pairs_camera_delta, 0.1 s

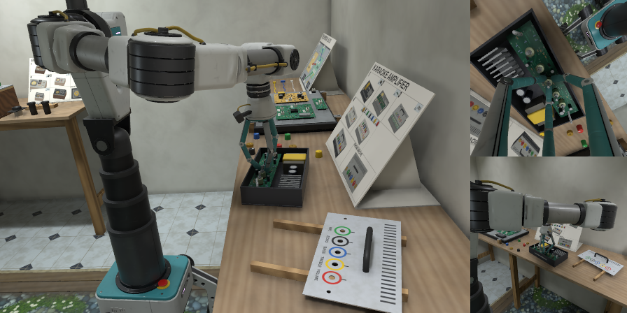R 80 30 1002, 10 91 41, -29 -37 88, 11, tips 0 -12 198, 10 6 198, -11 7 198. Base. Camera 471, -9 -92 -38

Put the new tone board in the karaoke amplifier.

position x=+0 y=+2 z=+1 grip=-11 thumb thumb_x=+0 thumb_y=+1 thumb_z=+0 index index_x=+0 index_y=+0 index_z=+1 middle middle_x=+1 middle_y=+0 middle_z=+0 | base forward=+0 left=+0 turn_left=+0.0
